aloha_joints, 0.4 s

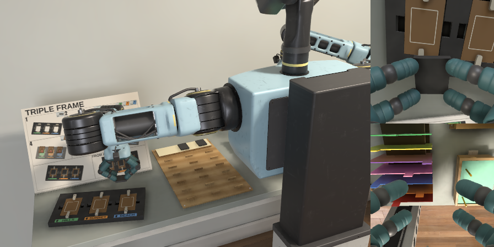R joints 81 59 -64 121 -85 107 -28, 399 -213 240, 0 1 -100, 0 -100 -1, 45, tips 19 -30 115, 19 30 115, -19 30 115, -19 -30 115. L joints 66 89 -83 111 85 -83 -77, 349 426 65, -15 3 -99, 16 99 0, 24, tips 19 20 110, 19 -20 110, -19 -20 110, -19 20 109. Torso joints 697. Base. Camera -674 511 726, 87 -27 -42, -32 -95 -5
[1.155, 1.554, -1.453, 1.945, 1.489, -1.446, -1.337, 0.21, 0.019, 0.020, 0.110, 0.019, -0.020, 0.110, -0.019, -0.020, 0.110, -0.019, 0.020, 0.109, 1.412, 1.022, -1.121, 2.106, -1.481, 1.875, -0.492, 0.40, 0.019, -0.030, 0.115, 0.019, 0.030, 0.115, -0.019, 0.030, 0.115, -0.019, -0.030, 0.115, 0.697, 0.000, 0.000, 0.000]

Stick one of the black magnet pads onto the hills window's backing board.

[1.095, 1.577, -1.454, 1.556, 1.512, -1.441, -1.840, 0.08, 0.019, 0.016, 0.107, 0.019, -0.015, 0.107, -0.019, -0.014, 0.106, -0.019, 0.015, 0.106, 1.412, 1.021, -1.122, 2.105, -1.482, 1.876, -0.492, 0.40, 0.019, -0.030, 0.115, 0.019, 0.030, 0.115, -0.019, 0.031, 0.115, -0.019, -0.030, 0.114, 0.697, 0.000, 0.000, 0.000]
